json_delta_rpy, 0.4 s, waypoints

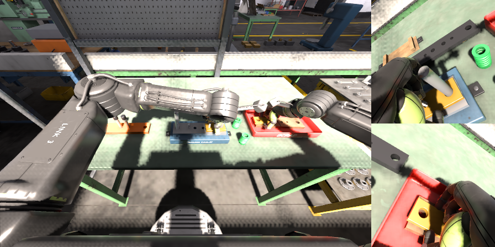R 493 -358 12, 1 10 -100, 100 -9 0, 22, tips 17 21 106, 17 71 107, 6 45 63, -10 41 57, -22 41 52. L 433 -122 56, 1 -10 -100, -100 -2 -1, 31, tips 16 -16 107, 16 -79 108, 6 -43 74, -10 -40 66, -22 -39 60. Base. Head 0 48. Camera 101 -3 438, 67 0 -74, 0 -100 0

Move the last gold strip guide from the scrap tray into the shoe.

{"right": {"position": {"x": 0.1, "y": -0.1, "z": 6.9}, "grip": 0.07, "thumb": {"thumb_x": 0.8, "thumb_y": 9.4, "thumb_z": -2.4}, "index": {"index_x": 1.3, "index_y": -9.3, "index_z": -3.1}, "middle": {"middle_x": 0.0, "middle_y": -0.1, "middle_z": 0.0}, "ring": {"ring_x": -0.2, "ring_y": 1.2, "ring_z": -1.2}, "little": {"little_x": 0.2, "little_y": 0.3, "little_z": -0.9}}, "left": {"position": {"x": 0.5, "y": 3.0, "z": 87.5}, "rotation": {"roll": 1.0, "pitch": 0.1, "yaw": 0.0}, "thumb": {"thumb_x": -0.1, "thumb_y": 0.4, "thumb_z": 0.3}, "index": {"index_x": -0.5, "index_y": -0.5, "index_z": 0.0}, "middle": {"middle_x": 0.0, "middle_y": 0.6, "middle_z": -0.4}, "ring": {"ring_x": 0.0, "ring_y": -1.1, "ring_z": -0.2}, "little": {"little_x": 0.2, "little_y": 0.0, "little_z": 0.0}}, "base": {"forward": -0.1, "left": 0.2, "turn_left": 0.0}, "head": {"pan": -0.1, "tilt": -0.1}}
